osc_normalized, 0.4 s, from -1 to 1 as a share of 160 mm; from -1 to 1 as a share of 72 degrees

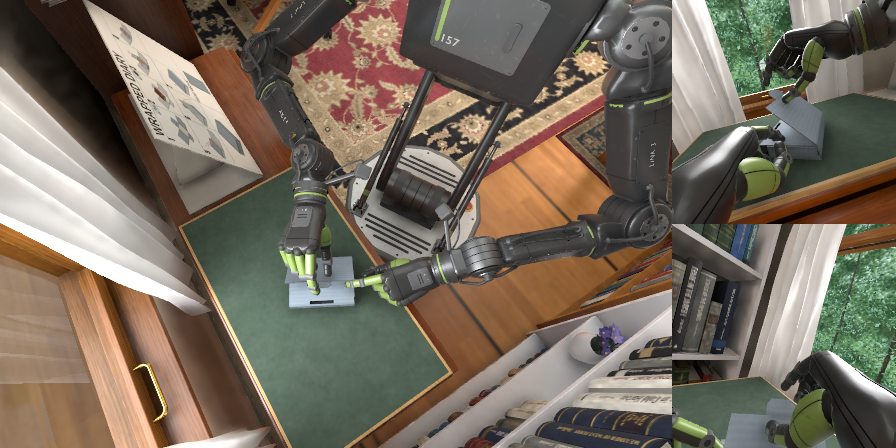R 564 -35 118, 49 50 -72, 81 6 59, 25, tips 15 19 124, 15 75 125, 6 44 74, -10 40 67, -22 39 60. L 485 38 12, 8 -57 -81, -84 39 -37, 0, tips 33 -78 94, 29 -110 121, 6 -40 64, -10 -38 59, -22 -38 55. Base. Camera 705 88 798, -34 -21 -92, -49 87 -2

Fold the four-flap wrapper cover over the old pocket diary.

[-0.044, 0.003, -0.153, -0.032, 0.058, -0.001, 0.47, 0.000, 0.000, 0.000, 0.000, 0.000, 0.000, 0.000, 0.000, 0.000, 0.000, 0.000, 0.000, 0.000, 0.000, 0.000, 0.000, 0.000, 0.000, 0.000, 0.000, 0.000, 1.00, 0.000, 0.000, 0.000, 0.001, 0.007, 0.000, 0.000, 0.000, 0.000, 0.000, 0.000, 0.000, 0.000, 0.000, 0.000, 0.000, 0.000, 0.000]
